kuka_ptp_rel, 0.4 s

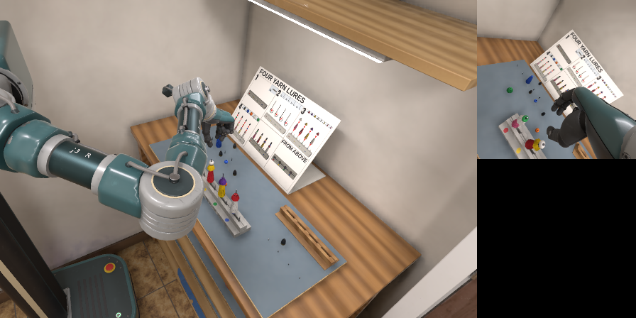R joints 77 46 -83 114 53 -65 44, 538 -54 194, 4 -5 -100, 88 48 1, 30, tips 15 24 124, 24 69 125, 6 69 125, -10 41 66, -21 39 59. Torso joints 738. Camera 239 -706 750, 39 65 -66, 89 -44 10

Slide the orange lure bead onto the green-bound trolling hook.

PTP_REL {A1 1.11, A2 2.42, A3 -2.17, A4 -7.10, A5 15.77, A6 11.35, A7 -26.83}
SET_torso({t1 -0.9})
